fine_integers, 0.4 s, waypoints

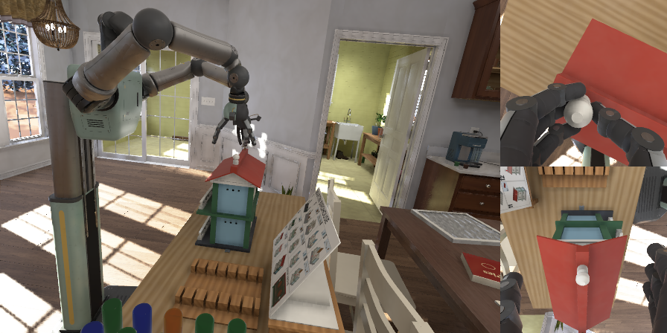R 567 -154 520, 2 19 -98, -100 10 0, 126, tips 0 -76 145, 23 73 147, 0 74 147, -23 74 147. L 634 223 444, 17 15 -97, 18 -98 -12, 15, tips 0 13 145, 23 -7 144, 0 -20 147, -23 -9 144. Base. Camera 539 -1204 709, 9 96 -27, 99 -7 9
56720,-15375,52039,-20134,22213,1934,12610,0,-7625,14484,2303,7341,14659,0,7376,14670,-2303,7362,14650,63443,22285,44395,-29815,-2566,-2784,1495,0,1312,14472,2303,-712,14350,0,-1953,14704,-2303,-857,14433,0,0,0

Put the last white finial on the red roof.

56683,-15375,52064,-20127,22207,1950,12610,0,-7583,14475,2303,7379,14645,0,7449,14640,-2303,7400,14635,63387,22370,44276,-29813,-2568,-2790,37,0,466,14162,2303,-722,14347,0,-429,14162,-2303,-897,14384,7,-9,3
